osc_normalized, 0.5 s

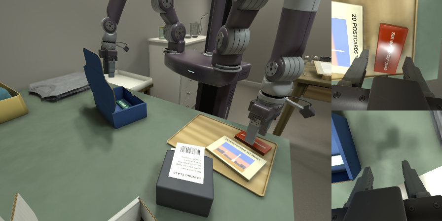R 451 -229 119, 17 0 -99, 9 -100 1, 55. L 181 439 47, 0 0 -100, -100 1 0, 65. Base. Camera 664 596 379, -50 -70 -52, -82 57 2

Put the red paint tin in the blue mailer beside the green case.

[0.000, 0.000, 0.000, 0.000, 0.000, 0.000, -0.17, -0.019, -0.036, -0.186, -0.001, 0.002, 0.014, -0.39, 0.000, 0.000, 0.000]
